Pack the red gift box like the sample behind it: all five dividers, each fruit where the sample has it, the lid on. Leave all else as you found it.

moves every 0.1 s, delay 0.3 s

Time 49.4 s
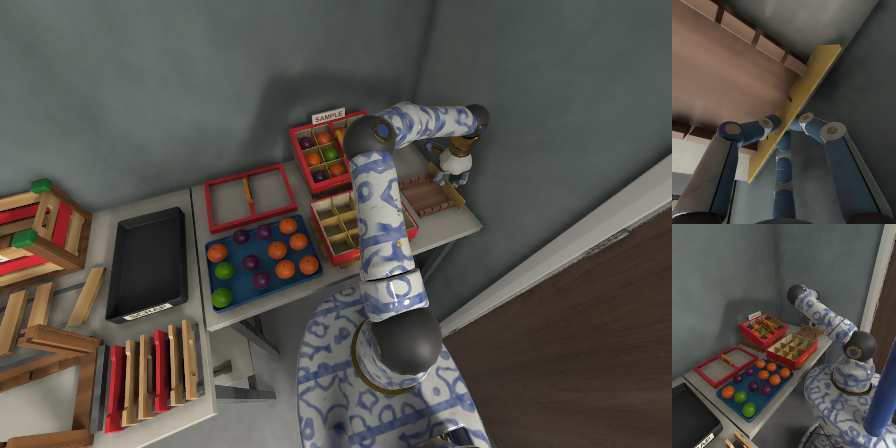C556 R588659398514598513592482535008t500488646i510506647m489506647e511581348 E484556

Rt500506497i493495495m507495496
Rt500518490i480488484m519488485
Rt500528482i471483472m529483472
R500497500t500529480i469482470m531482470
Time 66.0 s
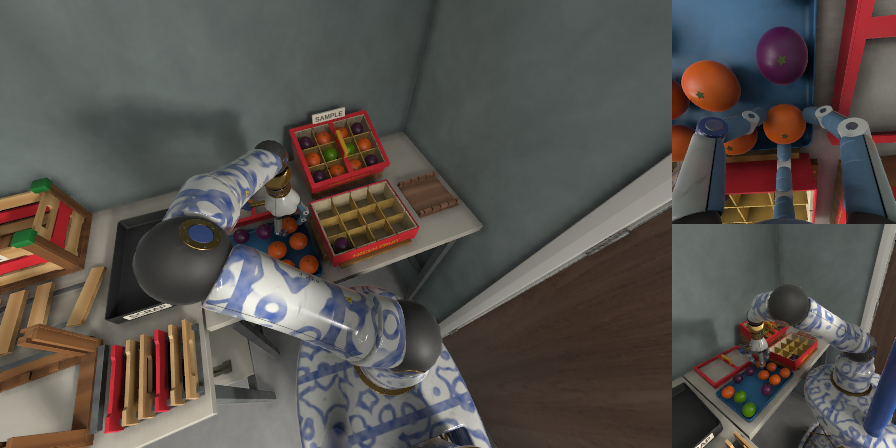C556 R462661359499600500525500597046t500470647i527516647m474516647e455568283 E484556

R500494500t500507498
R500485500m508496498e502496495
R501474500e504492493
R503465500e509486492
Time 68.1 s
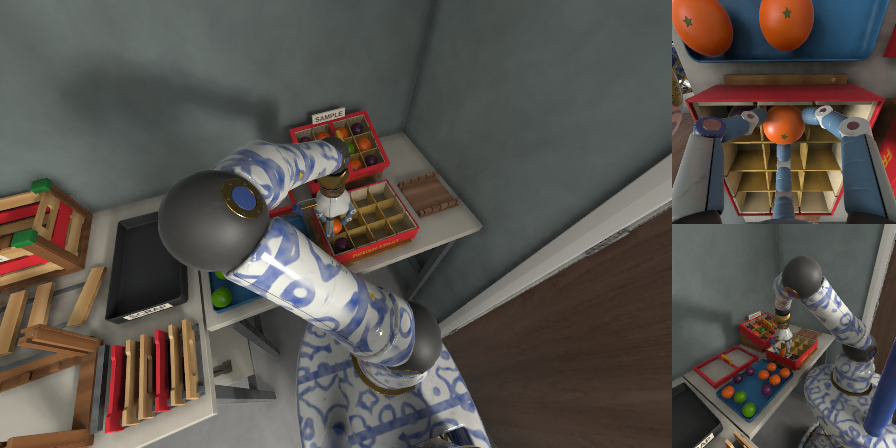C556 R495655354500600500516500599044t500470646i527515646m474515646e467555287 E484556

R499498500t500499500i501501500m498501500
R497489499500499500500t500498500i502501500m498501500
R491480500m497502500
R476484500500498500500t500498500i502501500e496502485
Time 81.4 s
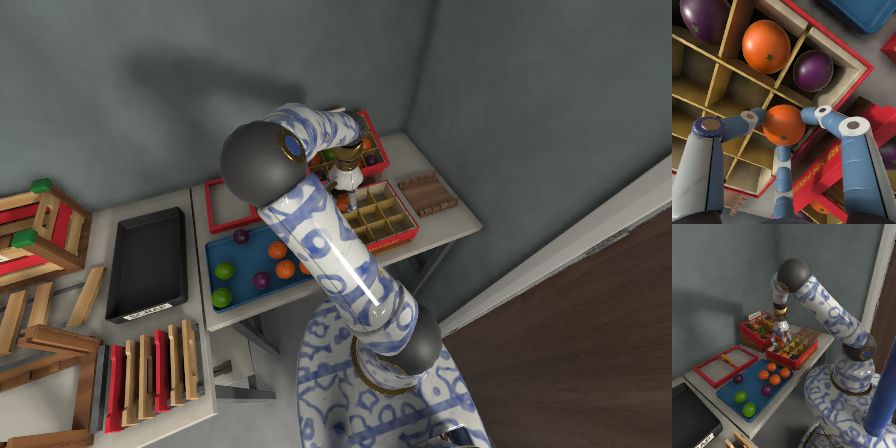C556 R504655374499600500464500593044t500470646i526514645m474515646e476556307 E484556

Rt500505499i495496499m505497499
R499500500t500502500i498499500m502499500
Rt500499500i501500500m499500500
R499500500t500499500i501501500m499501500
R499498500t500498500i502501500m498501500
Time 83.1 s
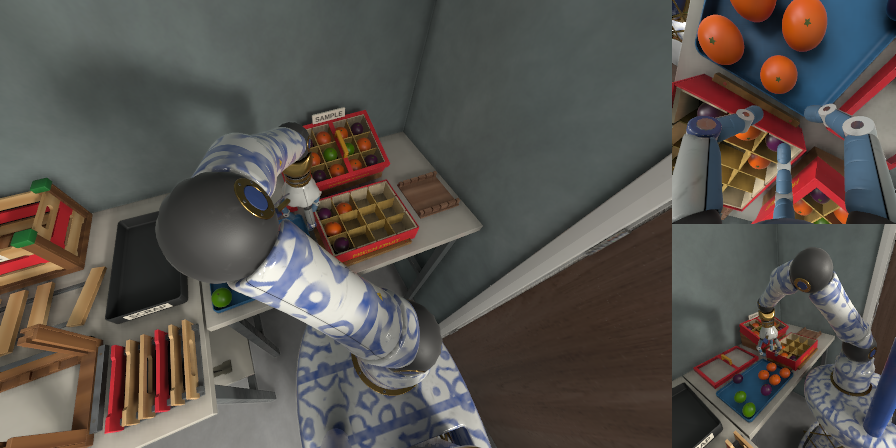C556 R471648353500600500458500591055t500465646i531517646m469518647e470551279 E484556

R456500472499497501500e495506477
R456500472500497501500e495507478
R456500471500497500500e494508480
R457500471499497500500e494509482
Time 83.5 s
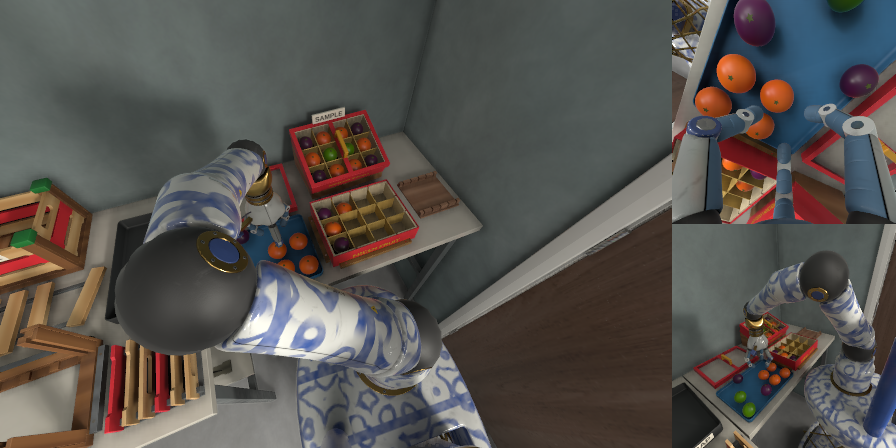C556 R451648340500600500454500589055t500465646i531517646m469518647e467554267 E484556

R458501473499497501500e493510485
R462503475500498501500
R473507482500498501500
R484510490
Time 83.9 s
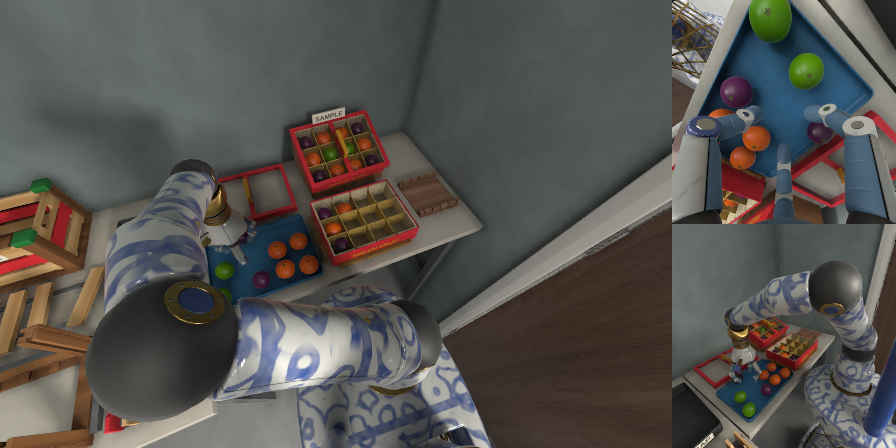C556 R431648328500600500450500587055t500465646i531517646m469518647e464558259 E484556

R493507497
hold
R501500500
hold
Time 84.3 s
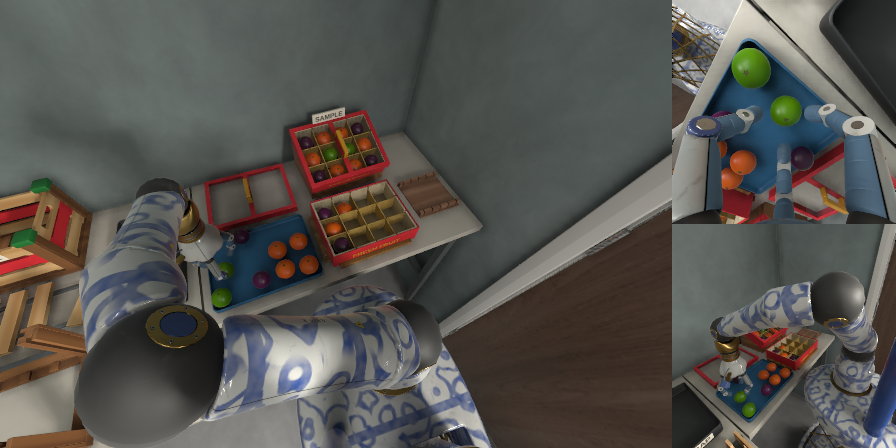C556 R423651322500600500449500586055t500465646i531517646m469518647e461561256 E484556

R500501500
R500509502
R501518503
R501520502
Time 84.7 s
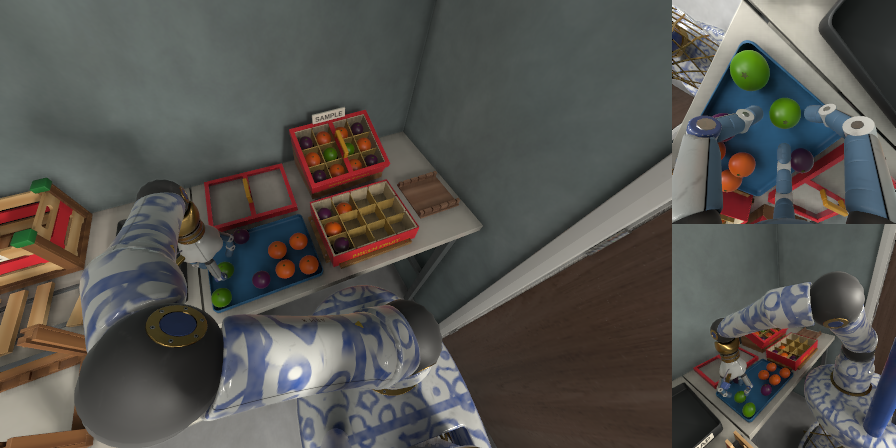C556 R423652322500600500449500586055t500465646i531517646m469518647e461561256 E484556

R501516500e493509499
R501509500e495506498
Re499502499
hold
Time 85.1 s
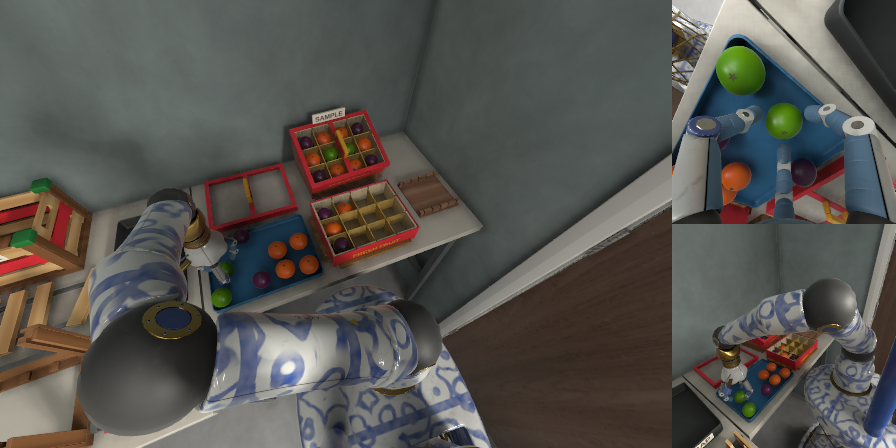C556 R423660323500600500449500586055t500465646i531517646m469518647e458565257 E484556

R500499500
hold
hold
Rt500505500i495498500m505497499
Rt500510500i491495500m510494499
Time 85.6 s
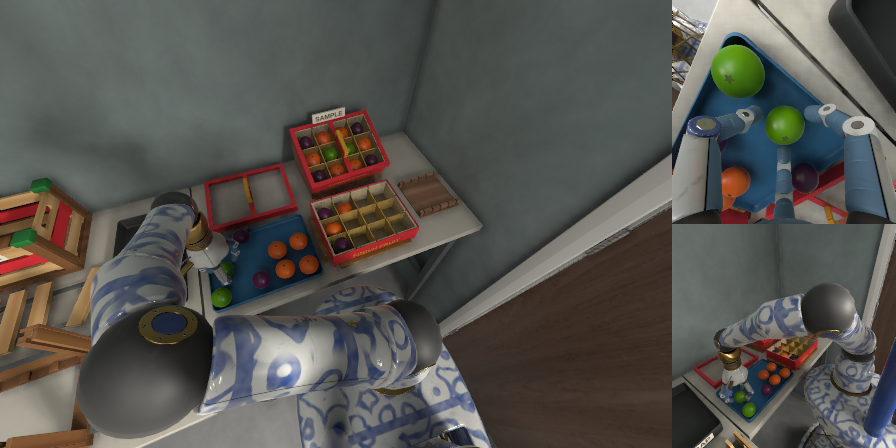C556 R423660323500600500449500586055t500465646i531517646m469518647e458565257 E484556

Rt500511501i490495501m511494500
Rt500508500i493496500m506496500
Rt500501499i496498498m503498498
Rt500504497i492495495m507495496
Rt500506496i490494494m510494494
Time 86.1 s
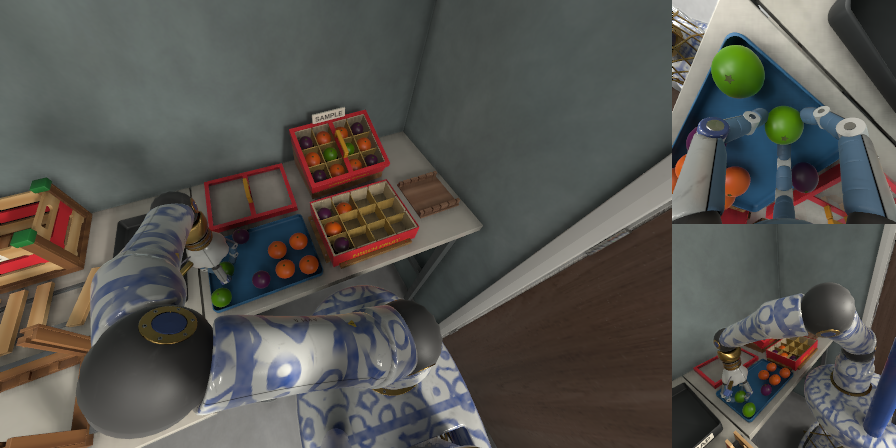C556 R423660323499600500449500586041t500472648i525515648m475515648e458565257 E484556

Rt500507497i491494496m510495496
R500494500i492495497
R500484500m509496497
R502473501
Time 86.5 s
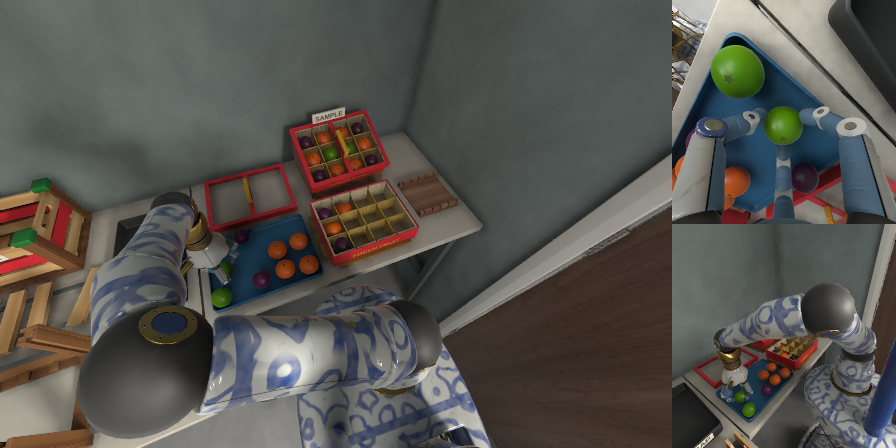C556 R423660323500600500449500586040t500471646i524514646m476513646e458565257 E484556

R505465502
R513466505500499499500
R526476512e514485502
R537487517500499500500e513485505
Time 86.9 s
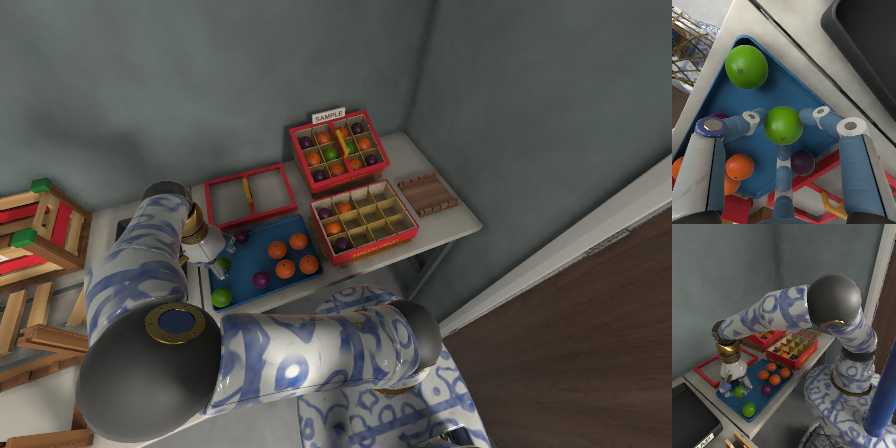C556 R424649324499600500449500586040t500471646i525514646m476514646e462560257 E484556

R543495519e514485509
R546499520500499499500e514486512
R547500521500498499500e513487513
R548500521e512488514
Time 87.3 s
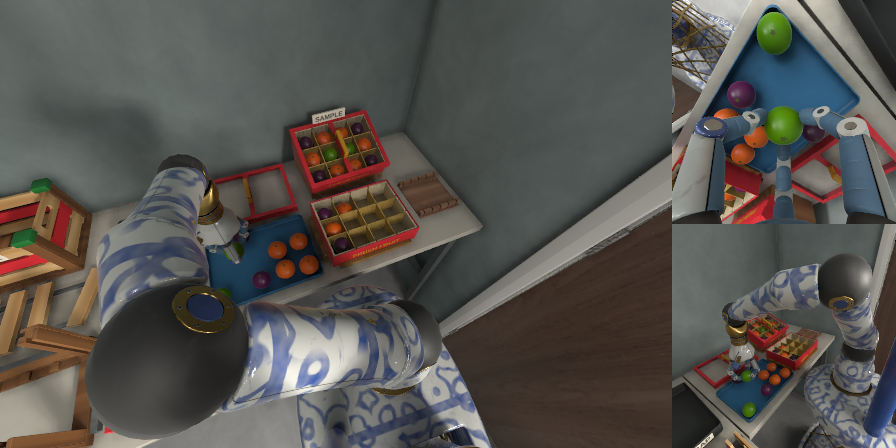C556 R439643330499600500447500585040t500471646i525514646m476514646e469553259 E484556

R548499520500499499500e512489516
R547499521500499499500e512490517
R547500521500499499500e512491519
R547500521501498499500e512492520
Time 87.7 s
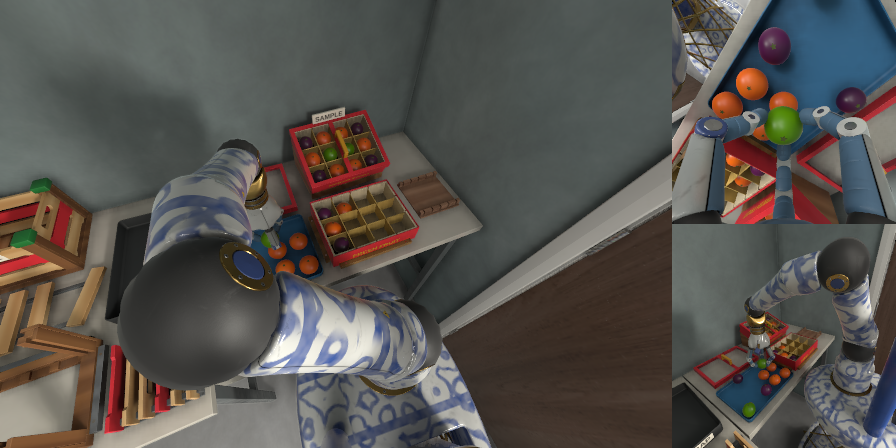C556 R460643339499600500445500584040t500471646i525514646m476514646e475547266 E484556

R547499521e511493521
R547500520500499500500e510495523
R547500521
R546501521500499499500
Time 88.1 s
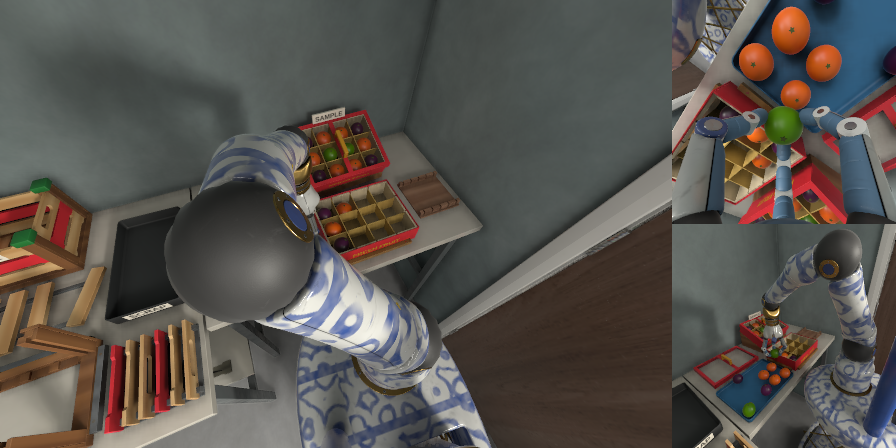C556 R481643348499600500444500583040t500471646i525514646m476514646e481543275 E484556

R545503520
R537511516500499499500
R525522511e496508526
R513526506e492510521
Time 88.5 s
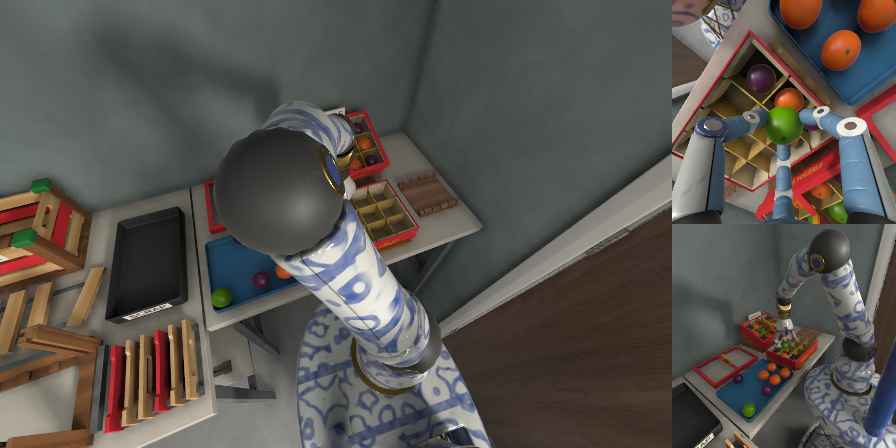C556 R502644356499600499442500582040t500471646i525514646m476514646e487541287 E484556

R505523502e494508515
R501515499e496505508
R500506499
hold
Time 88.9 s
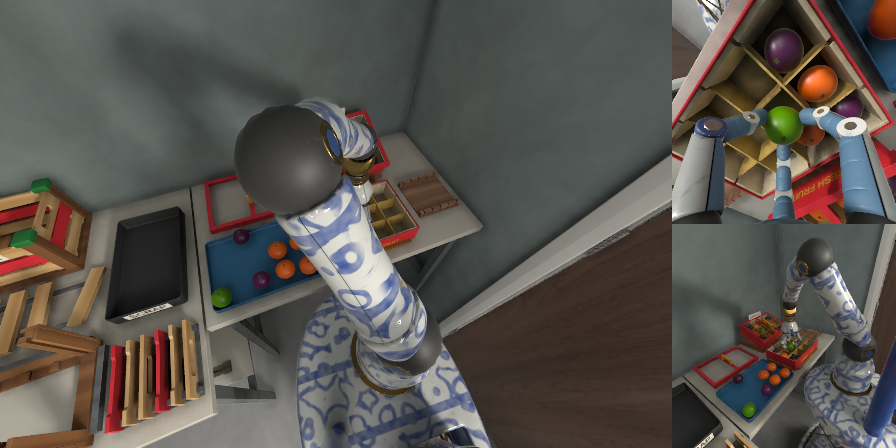C556 R509654359500600499442500581040t500471646i525514646m476514646e485545297 E484556

R499502500i492494497
hold
Rt500503499i496497498m504498498
R499501500t500500501i500501500m500499500
R499500500t500499500i501501500m499500500
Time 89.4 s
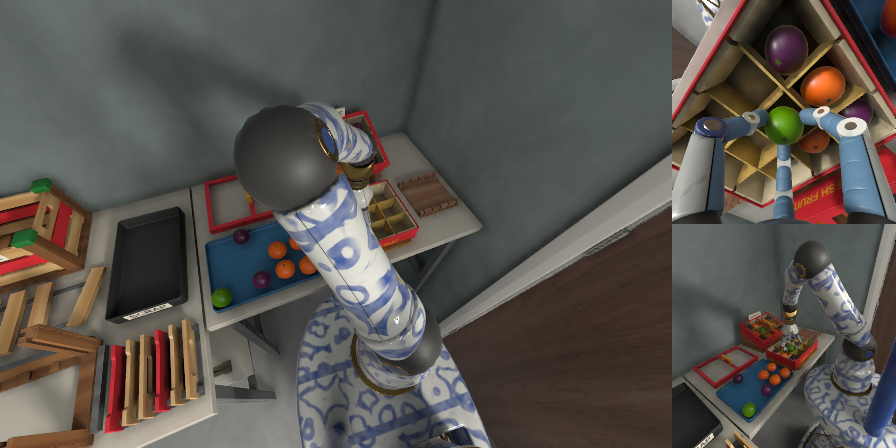C556 R509655359500600499442501581040t500472645i525514646m476514646e484546298 E484556

Rt500498500i502501500m499501500
R498495500t500497500i502501500m499501500
R496485499500499500500t500497500i503502501m498501500
R488481495500496500500t500494500i506503500m494503500
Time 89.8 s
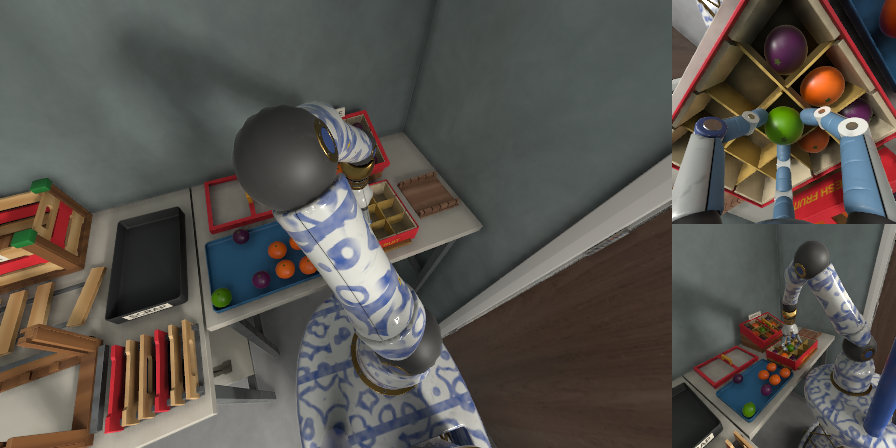C556 R509655359500600499442500581043t500471645i525515646m474515646e484546298 E484556

R475486489501492500500i506503500m494503500
R463493485500489500500t500496501m496503500e498495475
R456497482500488500500t500498501i502501501e495498477
R454499481500487501500e496498478
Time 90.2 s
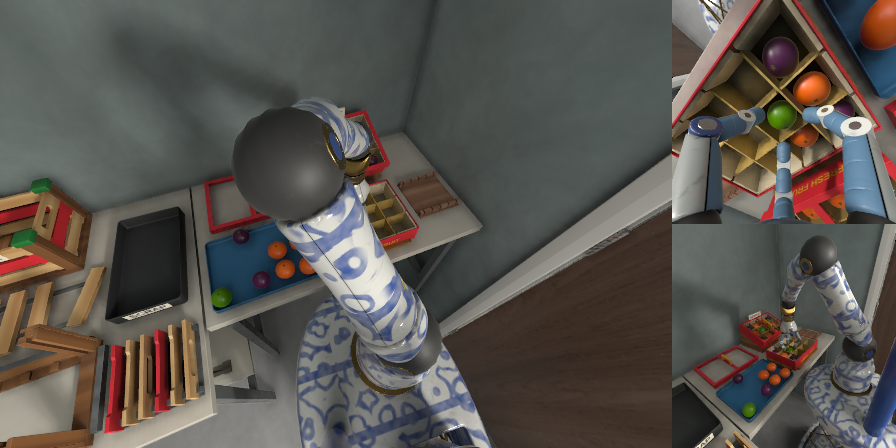C556 R503649357500600500436500577054t500465646i530518646m469517646e486542290 E484556

R454500480500487501500t500499500
R453500481500487500500m499500500
R453500481499487500500
R455501481499487501500e492504487
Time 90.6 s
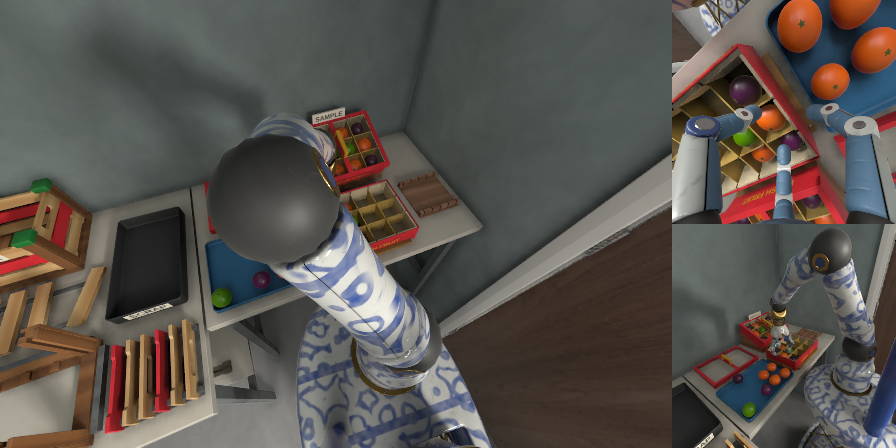C556 R483648349500600500423500563059t500463647i533519647m468519646e484542280 E484556

R457502482500487501500e491505488
R465505485500490501500e491505492
R478509490499494501500e491506497
R490508496499497501500
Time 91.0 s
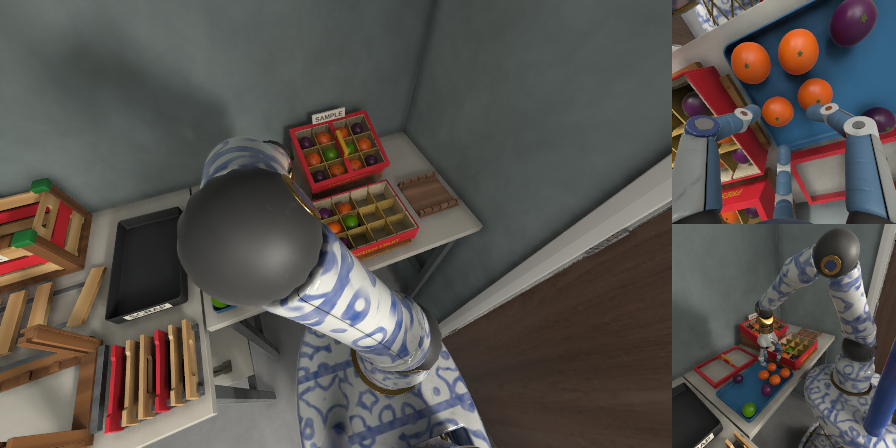C556 R463649341501600500411500547059t500462646i532519647m467519646e480543274 E484556

R496504499
hold
hold
R500511500500499500500
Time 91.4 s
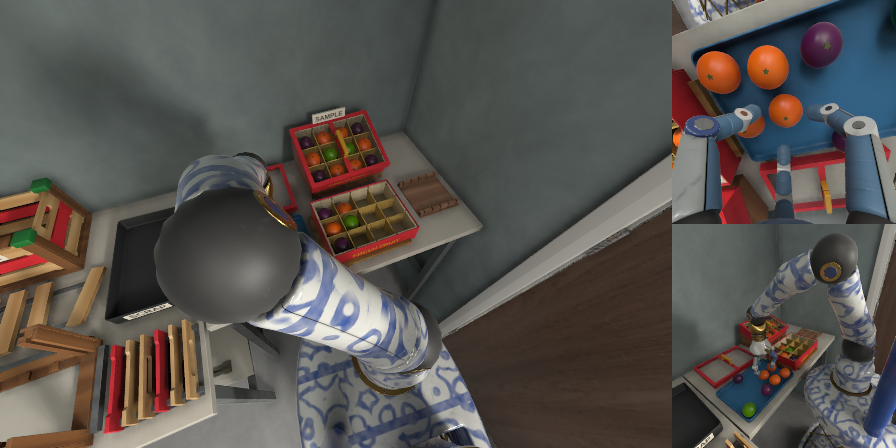C556 R456652338500600500409500541059t500462646i532519647m467519646e477545273 E484556

R500521501
R500521501
R500516500
R501509500
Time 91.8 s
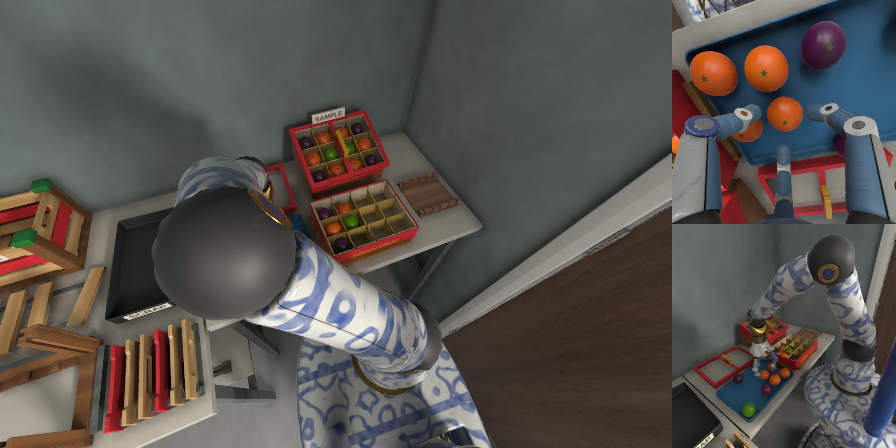C556 R456656338500600500409500540059t500462646i532519647m467519646e475547275 E484556

hold
hold
hold
Rt500505500i495497499m504498500
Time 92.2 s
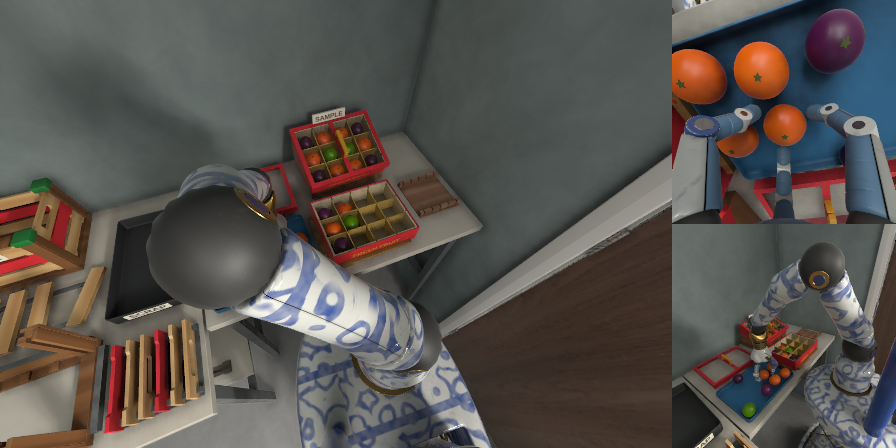C556 R456661338500600500409500540059t500462646i532519647m467519646e473549277 E484556

Rt500511500i490494499m509495500
Rt500511500i489494500m510495500
Rt500510500i491495500m510495500
Rt500501499i497498499m503498499
Rt500504498i493496496m507496497
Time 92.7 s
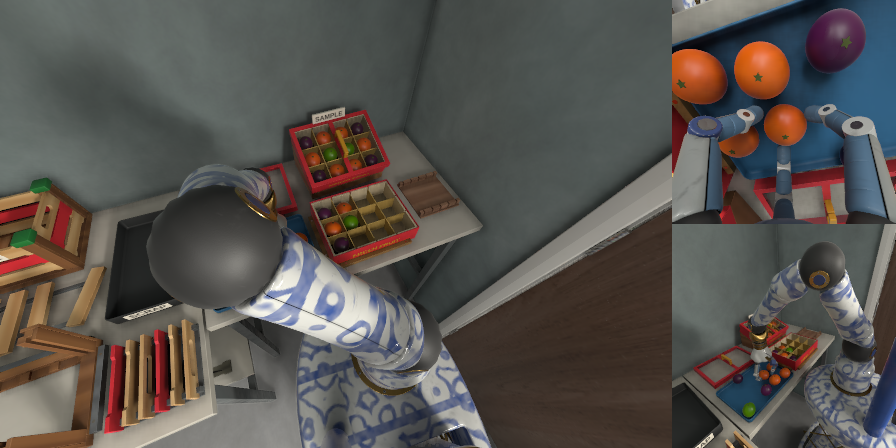C556 R456661339500600500409500540047t500469647i527515646m472516646e473548277 E484556

Rt500507496i489494494m510494495
hold
R500494500i490495496
R500484500i491495497
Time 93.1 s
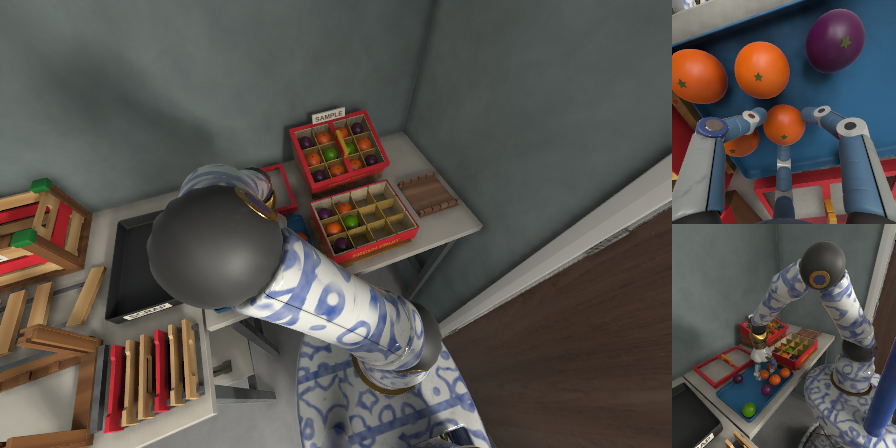C556 R456661338500600500409500540044t500470647i526515647m473515647e473549277 E484556

R501473500e513490490
R503463500500499500500e518487488
R513465502500498500500
R528476504500497500500
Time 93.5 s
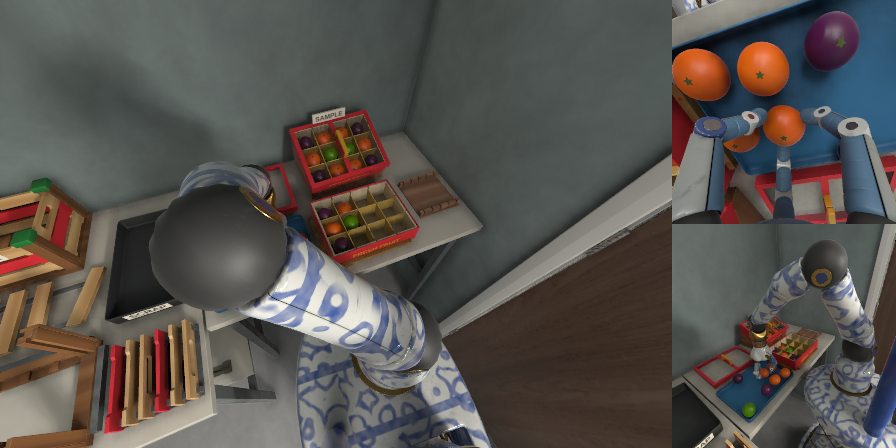C556 R456656338500600500409500540043t500470646i525515646m474515646e476546274 E484556

R540486505500495499500
R547494506500494499500
R550499507500494499500e530488507
R552500507500493499500e530490507
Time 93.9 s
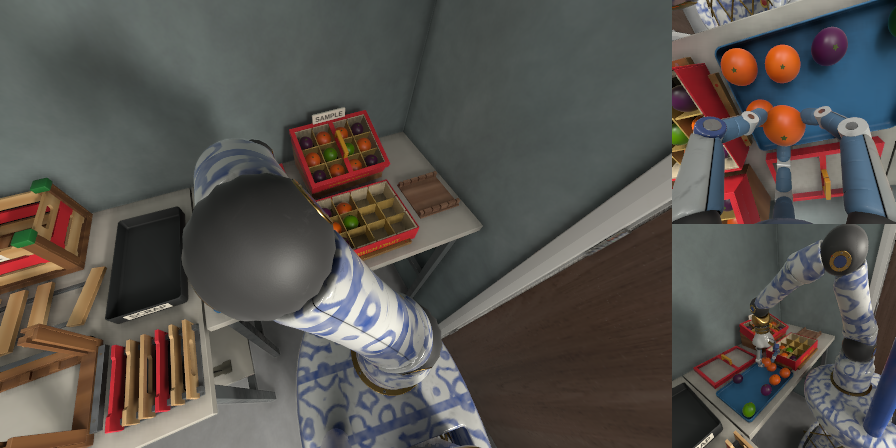C556 R465643340499600500407499537043t500470646i525515646m474515646e489539273 E484556

R552499506500493499500e532491507
R552499507500494499500e534492507
R551501507500494499500e530495507
R550504506500493499500e517498505
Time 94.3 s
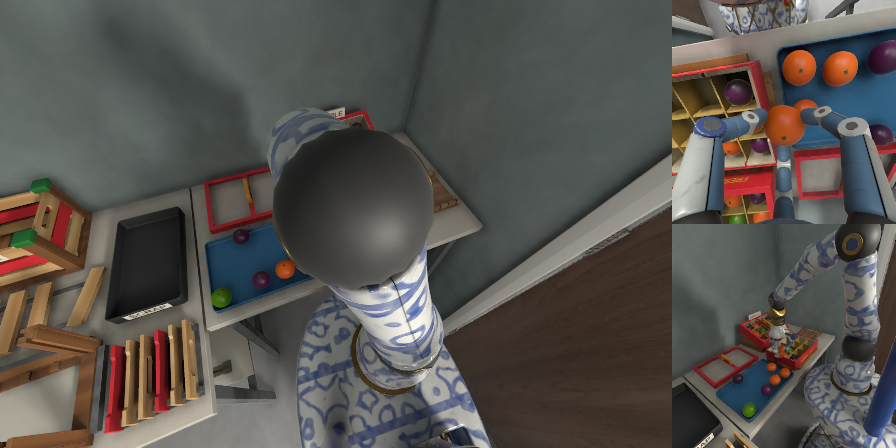C556 R487643342499600500404499527043t500470646i525515646m474515646e504534277 E484556

R540509505501495499500e503500507
R525516503500497499500i491494497e487502512
R515521503
R508522502500499499500
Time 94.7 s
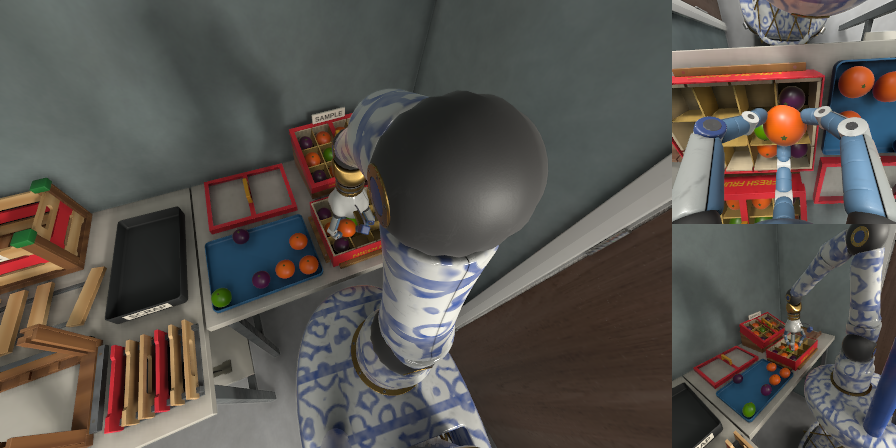C556 R509644344499600500402499518043t500470646i525515646m474515646e514532280 E484556

R503521500
R501514500
hold
hold
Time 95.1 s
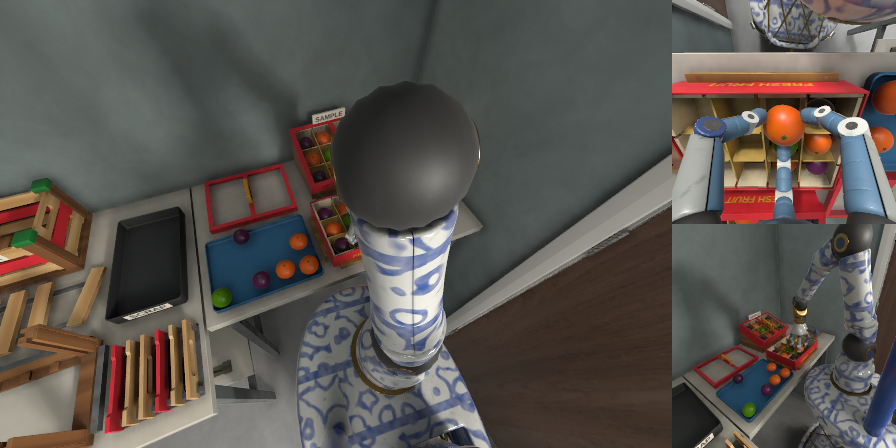C556 R515653345500600500401500515043t500470646i526514646m474515646e504535288 E484556

hold
hold
R500499500t500506499i491494497m507496498
Rt500503500i496497499m503498499
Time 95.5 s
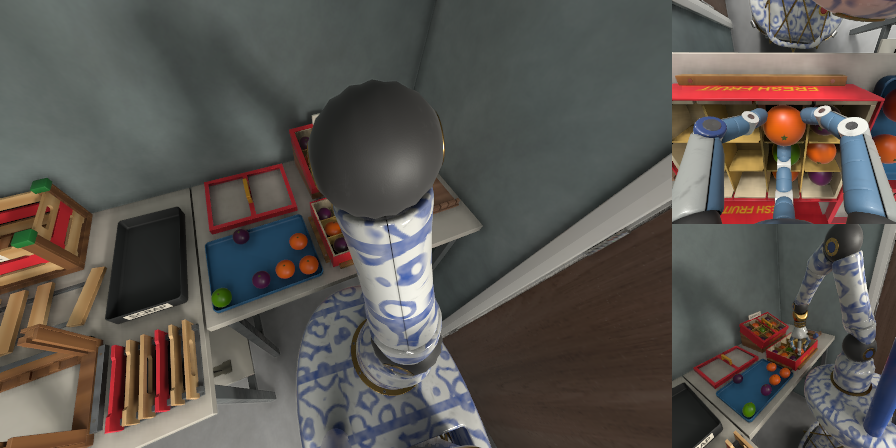C556 R515655345500600500401500515043t500471646i526514646m474515646e503536289 E484556

R500499500t500500499i500501500m500501500
R500498500t500499500i501501500m499501500
R498489500t500498500i501501500m499501500
R493481500t500498500i502501500m498501500
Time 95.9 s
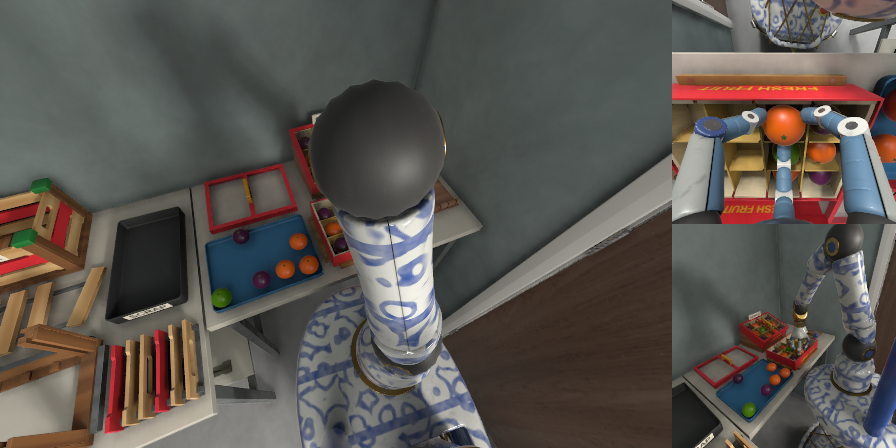C556 R515655345500600500401500515045t500470646i526515646m473515646e503535288 E484556

R480483499t500496500i503502500m497501500e507496486
R467490500t500495500i505503500m496502500
R457496500
R453499500m497502500
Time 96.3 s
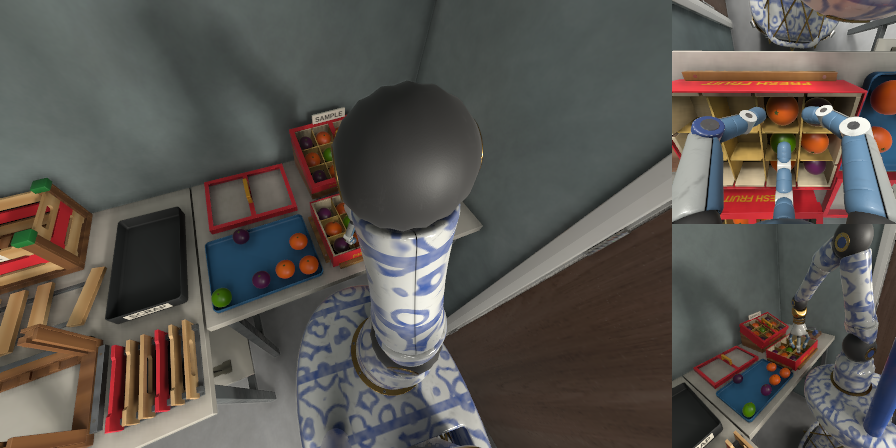C556 R510649345500600500401500516050t500467646i529516647m471517646e507534284 E484556

R451500499t500499500e473508495
R450501499
R453502499
R458503500t500499500
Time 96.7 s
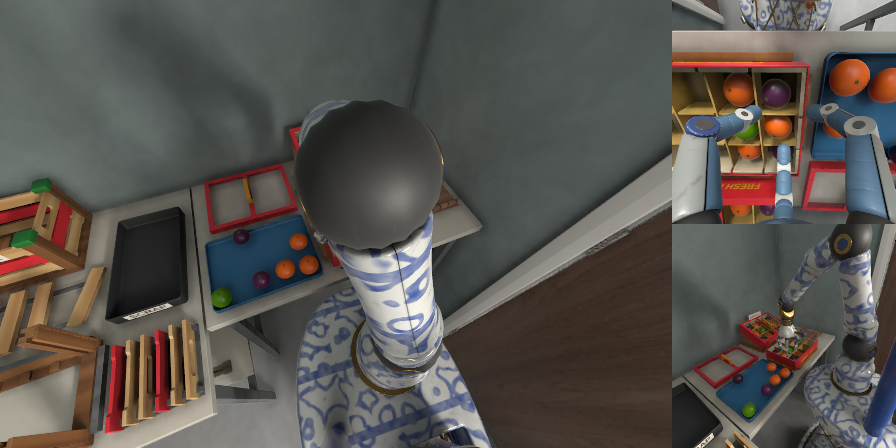C556 R490648345501600500401501515058t500463646i532518647m468519646e497536281 E484556

R469507500
R482510500
R493507500
R499502500
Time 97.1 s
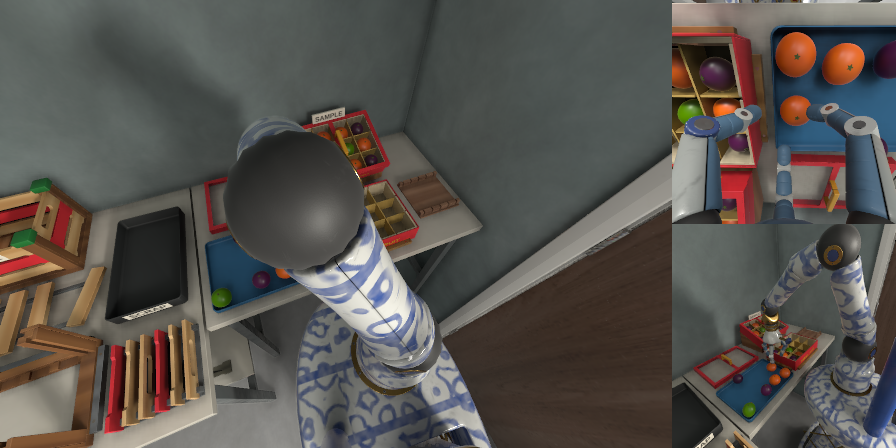C556 R472650345501600500401501515059t500462646i533519647m467519646e487540281 E484556

hold
hold
R500512500e490506503
R500523500
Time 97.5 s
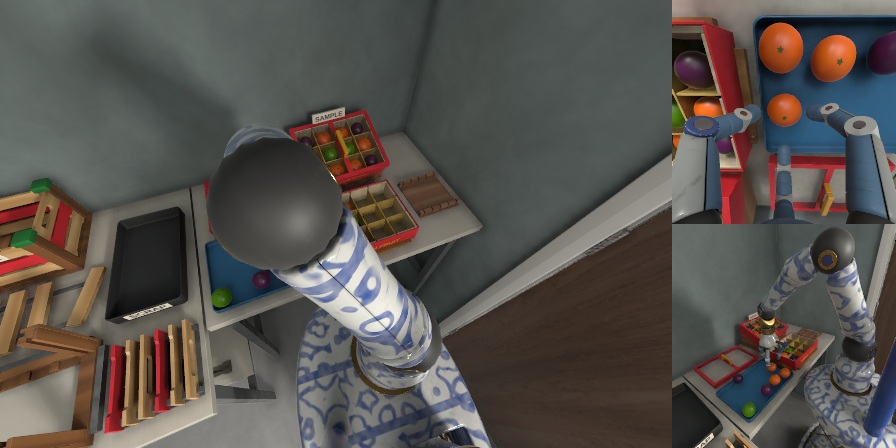C556 R470651345500600500401500515060t500462646i533519647m467519646e485541281 E484556

R500522501
R501516500
R501508499
R500502500
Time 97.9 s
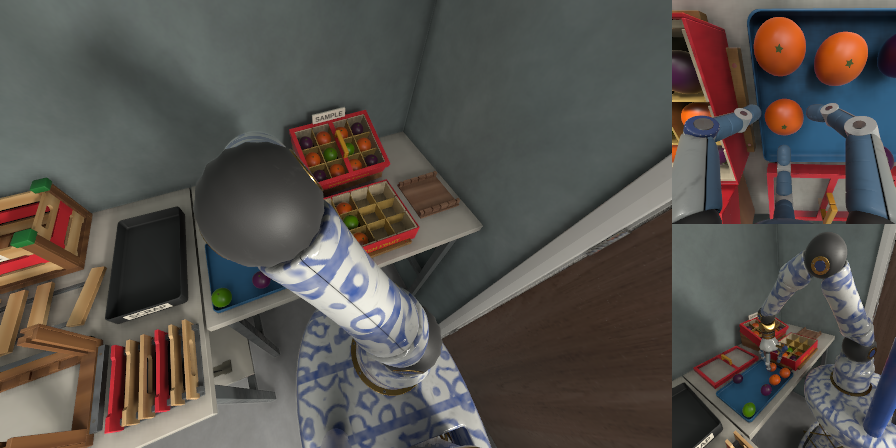C556 R470659346500600500401500515060t500462646i533519647m467519646e480544284 E484556

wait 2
Rt500505500i495497500m504497500
Rt500510500i490495500m509495500
Rt500511500i489494500m510494500
Rt500510500i494497500m510495500
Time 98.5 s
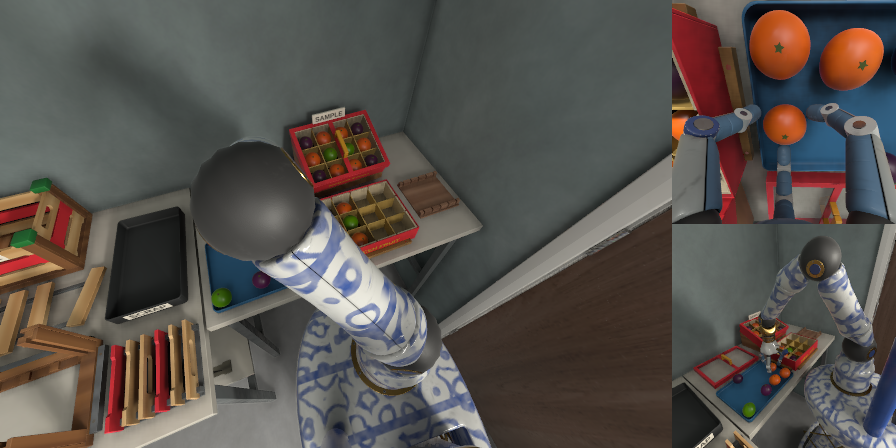C556 R470661346500600500401500515059t500462646i533518647m467519646e479545285 E484556

Rt500501499i497498498m502499499
Rt500503498i492495496m507496497
Rt500506497i489493495m510494495
Ri490494496
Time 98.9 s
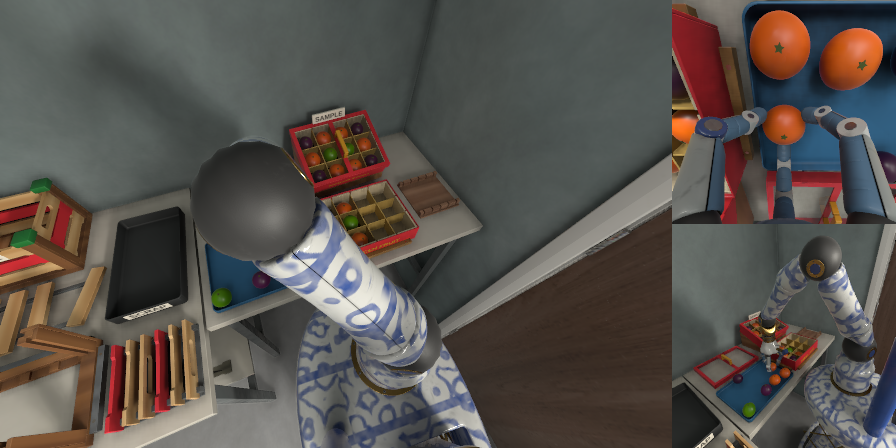C556 R470661346500600500401500515045t500470647i527516648m473516648e480545285 E484556

R500494500m509495496
R500484500m508496497
R501473500
R504464500e520487487
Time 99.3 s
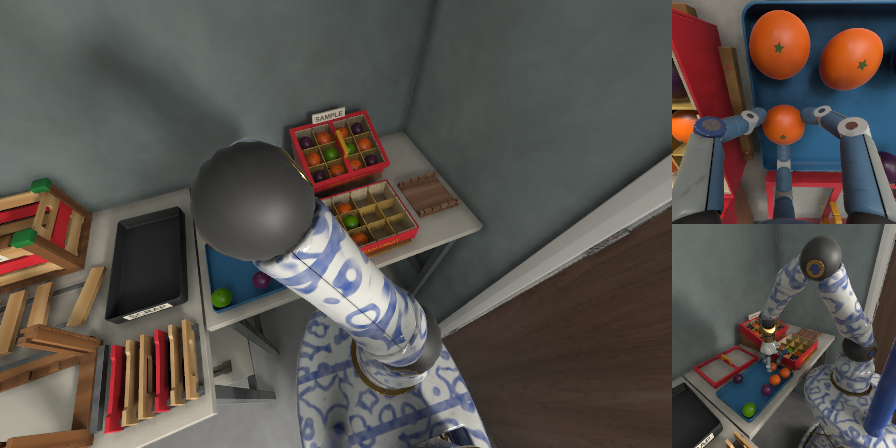C556 R470661345500600500401500515044t500469646i526514646m474515646e480545284 E484556

R514465502e524487489
R528475503
R540486504
R547494505
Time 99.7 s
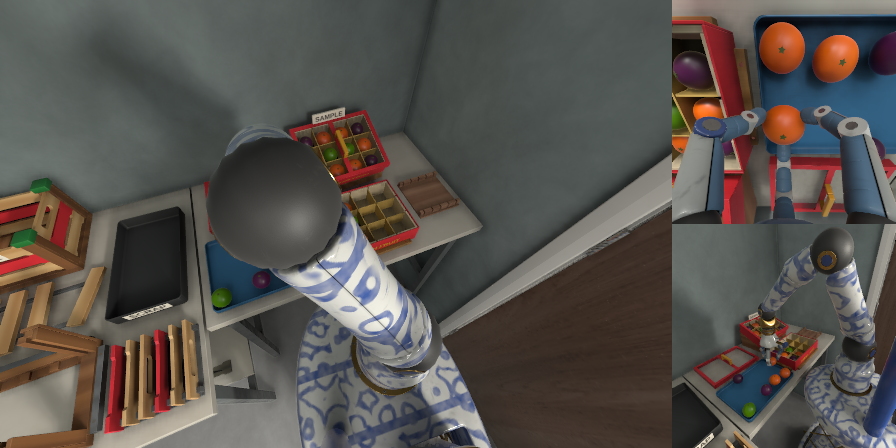C556 R472648346500600500401500515044t500469646i526514646m474515646e489539280 E484556

R551499506e523493505
R552500506
R552500505
R552500505
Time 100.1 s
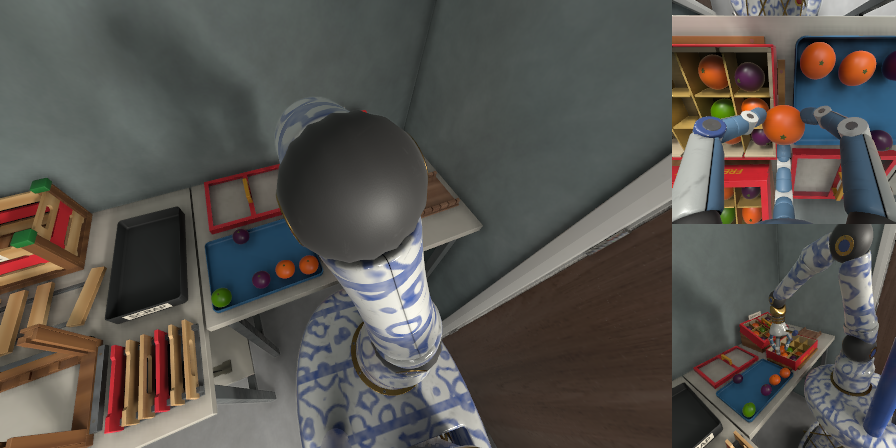C556 R490643347499600500401499515044t500469646i526514646m474515646e503534281 E484556

R552501506
R549504506e498502511
R541511505e487505517
R528522504e481508525
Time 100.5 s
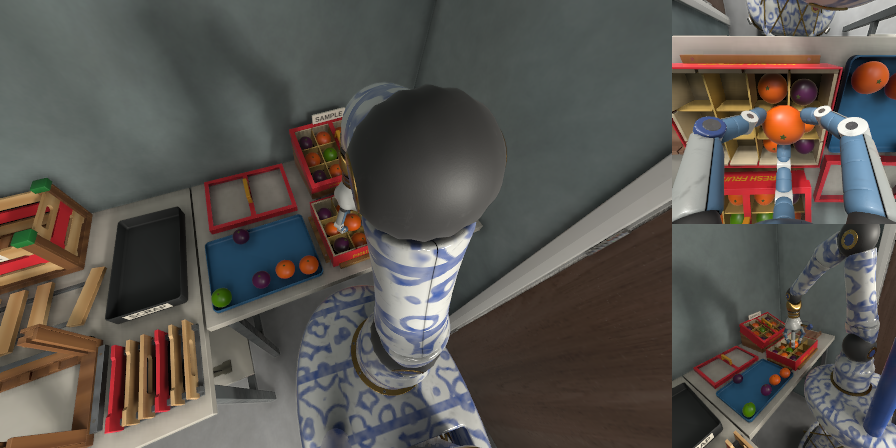C556 R513643349499600500401499515044t500469646i526514646m474515646e512533284 E484556

R516527502e481510527
R507525500
R502517499
R500507500
